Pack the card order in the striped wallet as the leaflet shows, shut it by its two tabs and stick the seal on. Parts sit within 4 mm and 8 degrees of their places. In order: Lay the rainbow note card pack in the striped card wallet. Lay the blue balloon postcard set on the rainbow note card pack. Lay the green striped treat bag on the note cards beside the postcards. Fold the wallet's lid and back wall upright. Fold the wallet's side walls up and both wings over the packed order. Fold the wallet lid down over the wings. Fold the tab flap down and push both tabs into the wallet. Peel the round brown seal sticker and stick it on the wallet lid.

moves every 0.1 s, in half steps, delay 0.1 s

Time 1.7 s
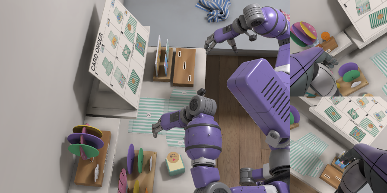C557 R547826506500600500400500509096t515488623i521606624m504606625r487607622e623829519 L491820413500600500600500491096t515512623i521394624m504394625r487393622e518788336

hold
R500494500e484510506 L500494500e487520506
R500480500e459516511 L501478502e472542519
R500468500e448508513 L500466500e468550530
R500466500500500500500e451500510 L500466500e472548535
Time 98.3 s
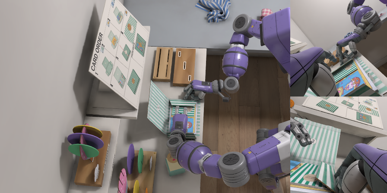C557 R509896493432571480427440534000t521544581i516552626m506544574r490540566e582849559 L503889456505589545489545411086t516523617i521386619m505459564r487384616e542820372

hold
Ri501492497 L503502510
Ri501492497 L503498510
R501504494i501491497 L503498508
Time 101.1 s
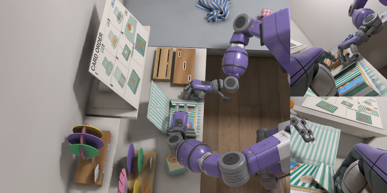C557 R509895493432571480428440534000t521544581i518546624m506544574r490540566e583849560 L503886457506588546489547412084t515522618i521386619m505459564r487384616e542819372

Ri501492497
R502506498i501494497 L501500506
R500504500 L501500510
L500498514e495494511
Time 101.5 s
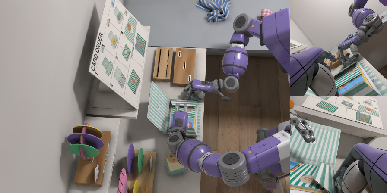C557 R509895493432571480427440534000t521543581i518546624m506544574r490540566e583849560 L503886458506588546489547412084t515522618i521386619m505459564r487384616e542819372

R500504502 L502498514
Ri500496499 L501500512
Ri500497499 L501500510
R502502500i500499499 L501500508
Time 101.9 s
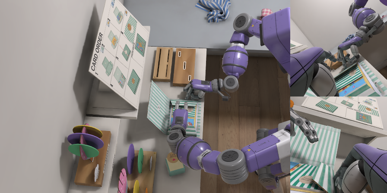C557 R509895493432571480427440534000t521543581i518544623m506544574r490540566e583849560 L504885460506588546489547412084t515522618i521386619m505459564r487384616e541818374

Ri500498499 L501500506
Ri500497499 L500502504
Ri499500500
Ri500498499
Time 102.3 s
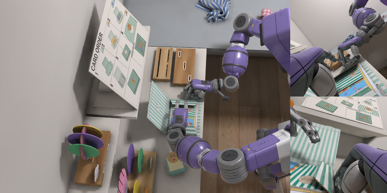C557 R509895494433571480427440534000t521543581i518545624m506544574r490540566e583848560 L504885462506588546489547412084t515522618i521386619m505459564r487384616e540818374

Ri500499499
hold
R498504500 L496502500
R494504501i500501500 L492502501
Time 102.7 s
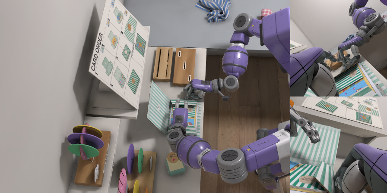C557 R509895494433571480427440534000t521543581i518545623m506544574r490540566e583848560 L504885461506588546489547412084t515521618i521386619m505459564r487384616e540818374

R490504499 L490502503
R486504500i499502500 L488502503
R484504502i499503501 L486502502
R486504502 L486502502
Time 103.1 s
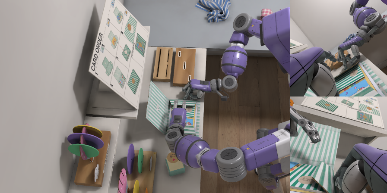C557 R507895494433571480427440533000t521543581i518544623m506544574r490540566e583848560 L502885462506588546489547412084t516521618i521386619m505459564r487384616e540819376

R488502501i499504501 L488502503
R490502501i499502500 L492502503
Ri499502500
Ri499503500
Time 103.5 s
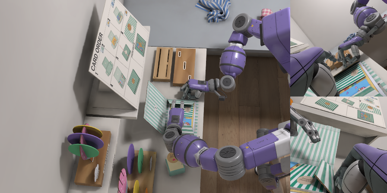C557 R505896494433571480427440533000t521543581i518545624m506544574r490540566e582848560 L500885462506588546489547412084t516522618i521386619m505459564r487384616e539819377

hold
Ri499504501
hold
Ri499505501
Ri499506501
R500502502 L500502498
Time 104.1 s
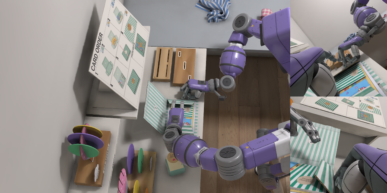C557 R505896494433571480427440533000t521543581i518546624m506544574r490540566e582848560 L500886462506588546489547412084t516522618i521386619m505459564r487384616e539819377

R503500506i498507501 L500502496
R503498510i498507502 L499502494502500500500
R501496512i498508502 L499500494504500500500
R499496512i499506501 L500500496506500499500
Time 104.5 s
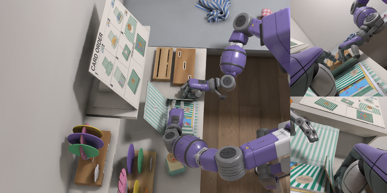C557 R505895495433571480427441533000t521543581i517549625m506544574r490540566e583848560 L500885461506588547489547412084t516521618i521386619m505459564r487384616e539819377

R504494514i500499500 L500500496506500499500
R512492513502498500500i500497499e508484513 L500502496
R521492509506498497500
R537492506507498495500
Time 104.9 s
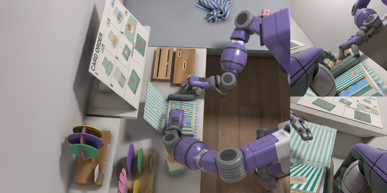C557 R507894498433571480427440533000t521544581i517549625m506544574r490540566e585846563 L500885461506587549489549414084t515521618i521386619m505459564r487384616e540820376

R552492500509498493500
R568494494513498492500
R574496483515498490500e508502503
R555498457519498488500e473512479
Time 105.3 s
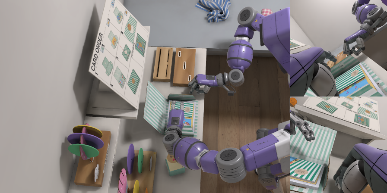C557 R518893498437576484423442527000t521544581i517548625m506544574r490540566e589844566 L500885461506587549489549414083t515521618i521386619m505459564r487384616e540820376

R526500430523498487500e439526449
R506504421523498487500e427534430
R495506424521498489500e430530426
R489508441513500492500e448522438
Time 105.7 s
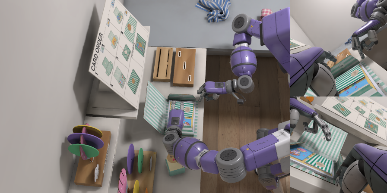C557 R526893486444583495418445518000t521544581i517548625m506544574r490540566e579849557 L500885461506587549489549414083t515521618i521386619m505459564r487384616e540820376

R485510458505500495500e466514456
R486510471
R487508479
R493506489
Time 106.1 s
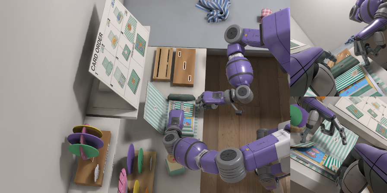C557 R523895476447585501416447514000t521544581i517548625m506544574r490540566e571853547 L500885461506587549489549414083t515521618i521386619m505459564r487384616e540820376

hold
hold
hold
R496500500
R492500501
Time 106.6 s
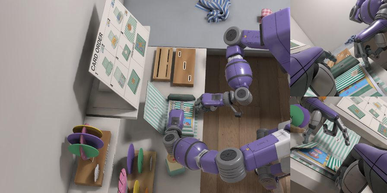C557 R522896475447585500416448514000t521544581i517548625m506544574r490540566e571854545 L500885461506587549489549414083t515521618i521386619m505459564r487384616e540820376

R492500503
R494500503
R494500501
R494500501
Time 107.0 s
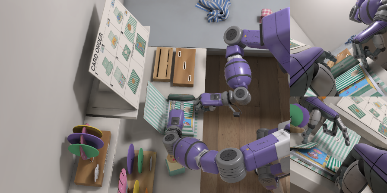C557 R521896475447585500416448514000t521544581i517548625m506544574r490540566e571853546 L500885461506587549489549414083t515521618i521386619m505459564r487384616e540820376

hold
R498500500
R498500500
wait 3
R498500500
hold
hold
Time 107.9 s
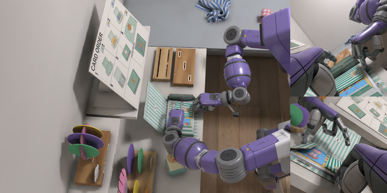C557 R520896475447585500416448514000t521544581i517548624m506544574r490540566e570853546 L500885461506587549489549414083t515521618i521386619m505459564r487384616e540820376

Ri500499500
R502500500
R504496500
R502486500i500501500
R492476501i500501500
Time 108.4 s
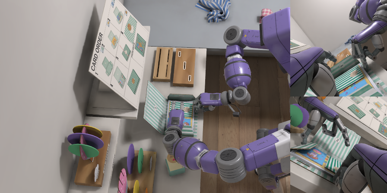C557 R520895475447585500416448514000t521544581i517547624m506544574r490540566e571853546 L500885461506587549489549414083t515521618i521386619m505459564r487384616e540820376

R468480504e488478501
R448490506i500499500e486476500
R454500504i500500501
R470506502i500499500
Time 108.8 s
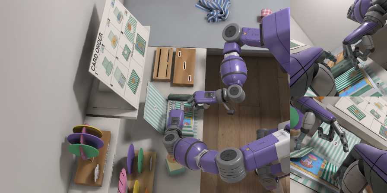C557 R513891476447585500416447514000t521544581i517548624m506544574r490540566e569849546 L500885461506587549489549414083t515521618i521386619m505459564r487384616e540820376

R486510502i500501500
R494512501i500501500
R498508500
Ri500502501
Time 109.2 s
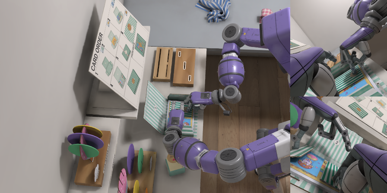C557 R510894476447585500416448514000t521543581i518546624m506544574r490540566e568850546 L500885461506587549489549414083t515521618i521386619m505459564r487384616e540820376

hold
Ri499502501
Ri499502501
R500502502
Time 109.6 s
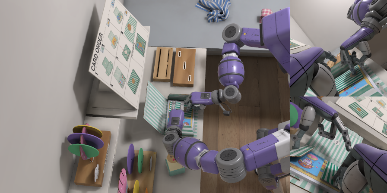C557 R510894476447585500416448514000t521544581i517547624m506544574r490540566e568850546 L500885461506587549489549414083t515521618i521386619m505459564r487384616e540820376

R498502502
R499502504
R499502504
R499502504
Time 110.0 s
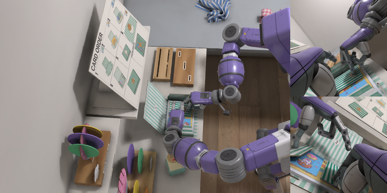C557 R510894477447585500416447514000t521544581i517547624m506544574r490540566e569850546 L500885461506587549489549414083t515521618i521386619m505459564r487384616e540820376

hold
hold
Ri499502501
hold
hold
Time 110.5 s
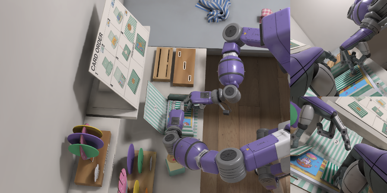C557 R510894477447585500416447514000t521544581i517548624m506544574r490540566e569849547 L500885461506587549489549414083t515521618i521386619m505459564r487384616e540820376

hold
hold
R500500502i500499500
R502500502
R502498500
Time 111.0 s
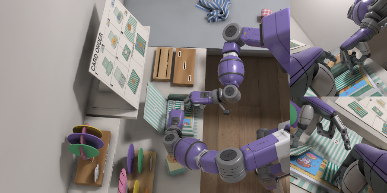C557 R510894477447585500416447514000t521544581i517549625m506544574r490540566e569849547 L500885461506587549489549414083t515521618i521386619m505459564r487384616e540820376

R500494498
R501488492
R500486482
R496492464e478502470
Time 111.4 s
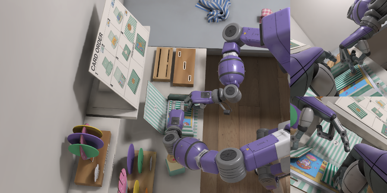C557 R510892476447585500416448514000t521544581i517547624m506544574r490540566e568849546 L500885461506587549489549414083t515521618i521386619m505459564r487384616e540820376

R492498449e470506451
R491500443e471510447
R493502446e478514452
R496506466e486510465
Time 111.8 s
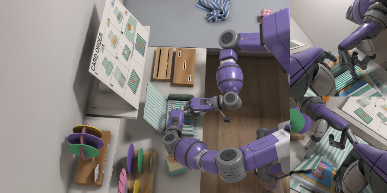C557 R509891466447585500416448514000t521544581i517547624m506544574r490540566e563851538 L500885461506587549489549414083t515521618i521386619m505459564r487384616e540820376

R496510482
R497512492
R498512496
hold
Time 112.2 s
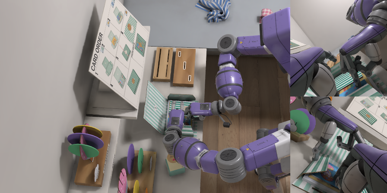C557 R508894462447585500416448514000t521544581i517547624m506544574r490540566e562852533 L500885461506587549489549414083t515521618i521386619m505459564r487384616e540820376

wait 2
R502502502
hold
R502502502i500501500
R504502501
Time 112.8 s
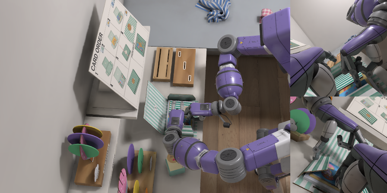C557 R508894462447585500416447514000t521544581i517547624m506544574r490540566e562853533 L500885461506587549489549414083t515521618i521386619m505459564r487384616e540820376

hold
Ri499503501
R500498500i500502501
R500492500i499503501
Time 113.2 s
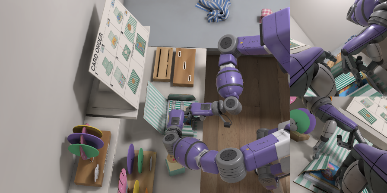C557 R509894462447585500416447514000t521543581i517547624m506544574r490540566e562853533 L500885461506587549489549414083t515521618i521386619m505459564r487384616e540820376

R505486505
R514482512i499500500
R532488530i500499500
R549494552e526492551
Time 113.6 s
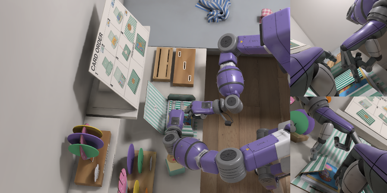C557 R511891464447585500416447514000t521544581i517549625m506544574r490540566e564852537 L500885461506587549489549414083t515521618i521386619m505459564r487384616e540820376

R561500569498500502500e541490568
R560500579494500503500e556486580
R545502591487502506500e576480593
R526506600477502509500e595472599
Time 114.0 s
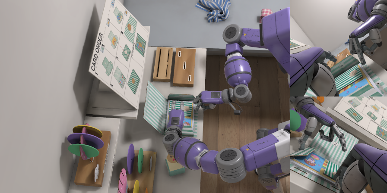C557 R522891477446584499417447515000t521544581i517548625m506544574r490540566e571850549 L500885461506587549489549414083t515521618i521386619m505459564r487384616e540820376

R502508595473502509500e595466587
R478508579473500509500e576466561
R448508551477500507500e534476528
R429508527482502504500e499490504
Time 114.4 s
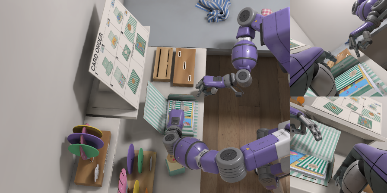C557 R523892496440579484421445526000t521544581i517548625m506544574r490540566e590844566 L500885461506587549489549414084t515521618i521386619m505459564r487384616e540820376

R431506509488502503500e481498492
R446504501
R459502497
R469502498
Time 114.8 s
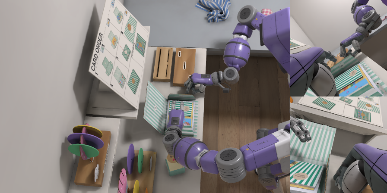C557 R508893499438575477422446531000t521544581i517548625m506544574r490540566e587843565 L500885461506587549489549414083t515521618i521386619m505459564r487384616e540820376

R484500498
hold
R500500500498500500500
hold
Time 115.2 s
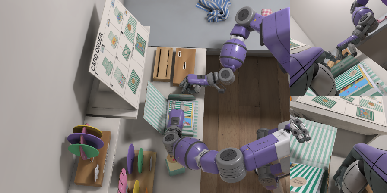C557 R505893499438575478422446531000t521544581i517548625m506544574r490540566e585843564 L500885461506587549489549414083t515521618i521386619m505459564r487384616e540820376

R500500500500500500500
R500500500
hold
R498492498499498494500
R497480494499496488500
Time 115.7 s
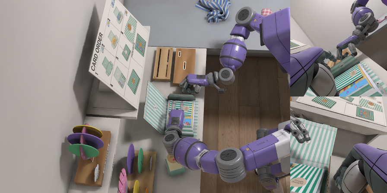C557 R505893499440576477421447531000t521544581i517548625m506544574r490540566e586842565 L500885461506587549489549414083t515521618i521386619m505459564r487384616e540820376

R495474489496492484500
R494478485494492481500
R493484479493490477500e484464502
R493492475493488475500e479466496
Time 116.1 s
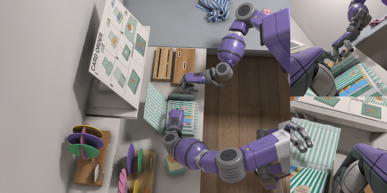C557 R505888495452583470413460528000t521544581i517548625m506544574r490540566e584836565 L500885461506587549489549414083t515521618i521386619m505459564r487384616e540820376

R491500475493488473500i500499500e477468493
R491506477493488473500
R492510481491486473500
R494512483488486471500
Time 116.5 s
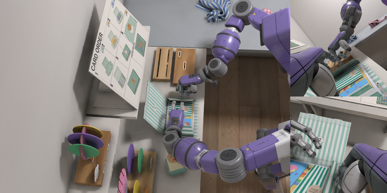C557 R504889490470588463405477522000t521544581i517547624m506544574r490540566e580831564 L500885461506587549489549414083t515521618i521386619m505459564r487384616e540820376

R492512487488484471500
R493512493491486473500i500501500
R496508500494490481500
R499504504i500502501
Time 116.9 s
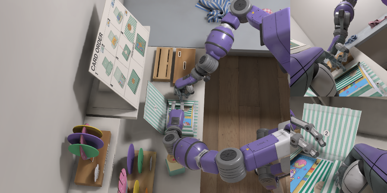C557 R503892488493588453401499512000t521543581i518546624m506544574r490540566e576824562 L500885461506587549489549414083t515521618i521386619m505459564r487384616e540820376

R499502508
R501502508502500498500
R500500502i499503501 L498500502500498500500
R500500496i499503501e496490499 L499498504498498500500
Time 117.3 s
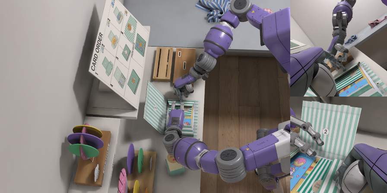C557 R503892489495588454401500512000t521543581i518547624m506544574r490540566e576823562 L500885461506587549489549414083t515521618i521386619m505459564r487384616e540820376

R499498494 L501496506494500501500
R499498494 L501496512492500501500
L502496518492500501500
L503500522492500501500
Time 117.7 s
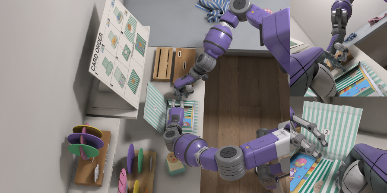C557 R503891488495589454401500512000t521544581i517549625m506544574r490540566e575822562 L500884462505589545490545411084t515521618i521386619m505459564r487384616e539818377

L503504524492500501500
L503506522492500501500
L502508516492500501500
L501508508494500501500
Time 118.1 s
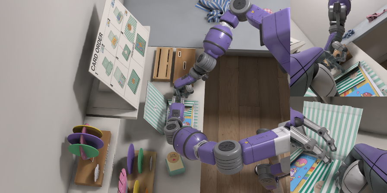C557 R503891488495589454401500512000t521544581i517549625m506544574r490540566e575822562 L500885467505592539489539409084t515521618i521386619m505459564r487384616e538815381

Ri499500500
Ri500499500
hold
hold
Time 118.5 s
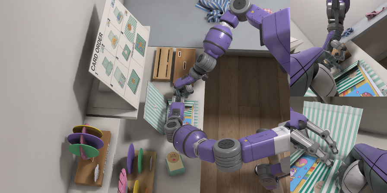C557 R503891488495589454401500512000t521544581i517549625m506544574r490540566e575822562 L500886467504593537489537408084t515521618i521386619m505459564r487384616e537814383

R500502504 L499502494
R501502510 L499502490
R501504512 L499504488
R501504512 L498504486
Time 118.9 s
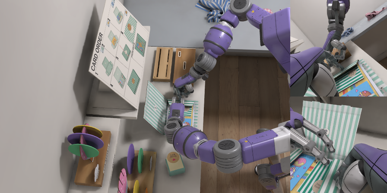C557 R503891489495589454401500512000t521544581i517548624m506544574r490540566e575822562 L500886466504593537489537408083t515521618i521386619m505459564r487384616e538815382

R501504512i500499500 L498504486
R501502512 L499504488
R499502512i499500500 L499504490
R499502510i500501500 L499504490
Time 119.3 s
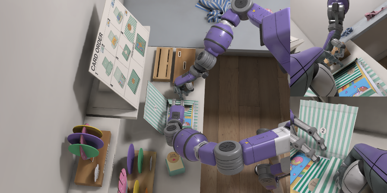C557 R504892492495589454401500512000t521544581i517546624m506544574r490540566e577822563 L500886463504593537489537408083t515521618i521386619m505459564r487384616e538815380

L499504494
R500502502i499502501
Ri499503501
hold
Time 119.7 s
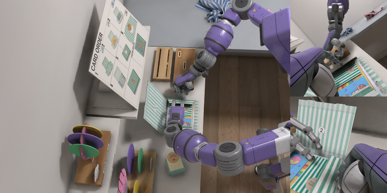C557 R504892493495589454401500512000t521544581i517547624m506544574r490540566e578822564 L500887462504593537489537408083t515521618i521386619m505459564r487384616e538815380

R500502498500502502500i499502501
R501500492505506511500
R504496485511510521500i500501500
R504494481511514527500
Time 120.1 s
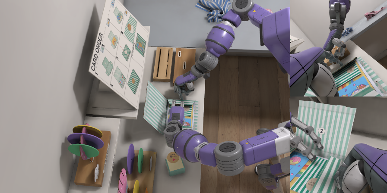C557 R504892492489589456401495515000t521544581i517548625m506544574r490540566e578824564 L500887462504593537489537408083t515521618i521386619m505459564r487384616e538815380

R502494482512514531500
R502498484514514531500
R504502485514514529500e490536483
R504506487512512529500i499503501e490536481
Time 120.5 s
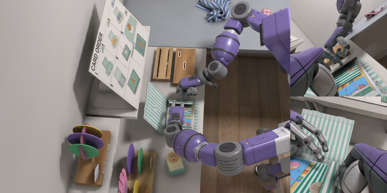C557 R504891489465588468407472523000t521543581i518546624m506544574r490540566e578833563 L500887462504593537489537408083t515521618i521386619m505459564r487384616e538815380

R503506492512510529500e492536481
R503508496513510527500i499504501
R504508500511508521500i499504501
R502510504507504511500i499504501
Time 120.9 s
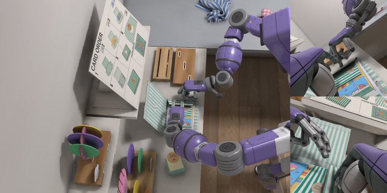C557 R504892488446581479417452527000t521543581i517546624m506544574r490540566e577840559 L500887462504593537489537408083t515521618i521386619m505459564r487384616e538815380

R501508508502502504500
R501506510i499505502
R501504512
R499502512
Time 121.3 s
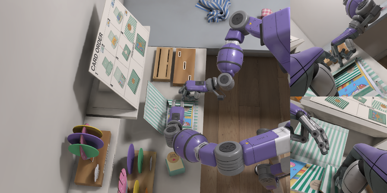C557 R504893490443580481419448527000t521544581i517549625m506544574r490540566e577843558 L500887462504593537489537408083t515521618i521386619m505459564r487384616e538815380

R499502510
R499502510i500499500
R501500510i500498499
R501500506
